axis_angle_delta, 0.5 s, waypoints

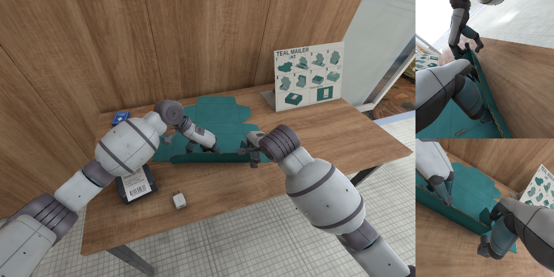R 651 -152 841, 2 0 -100, 100 3 2, 17, tips 24 32 133, 25 85 135, 8 55 92. L 660 39 822, 2 0 -100, -2 100 0, 61, tips 21 -2 153, 21 -113 154, 8 -55 93. Base. Head 2 48. Camera 186 3 1450, 68 3 -74, 4 -100 0

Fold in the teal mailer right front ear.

right position: 0.9 4.9 -0.2; rotation: -0.18 0.71 0.68 0.2; gripper: 1.7; thumb: 0.0 0.0 0.0; index: 0.0 0.0 0.0; middle: 0.0 0.0 0.1
left position: 0.0 0.1 -2.2; rotation: 0.32 0.90 -0.28 0.4; gripper: 6.1; thumb: 0.1 -0.2 0.1; index: 0.1 -0.3 0.1; middle: 0.0 0.0 0.0
base: 0.0 0.0 0.0
